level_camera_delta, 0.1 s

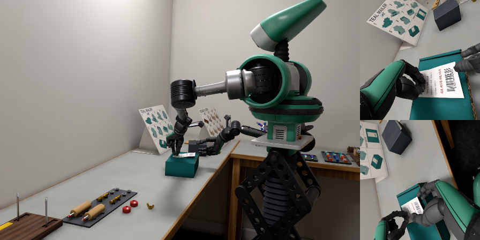R 121 372 1719, -96 27 9, 27 76 60, 44, tips 15 18 124, 24 77 126, 7 77 125, -10 40 66, -21 39 60. L 2 407 1704, -2 100 3, 36 3 -93, 0, tips 16 -42 122, 23 -54 124, 6 -56 124, -10 -40 64, -21 -39 58. Base. Camera 1292, 1 14 99, 100 -5 0

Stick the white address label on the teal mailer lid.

R524487517490501500506t500497500i500503500m500503500r500499500l500500500 L499509498499500500506t499505501i501496501m500498501r500500501l500500500 B500500500
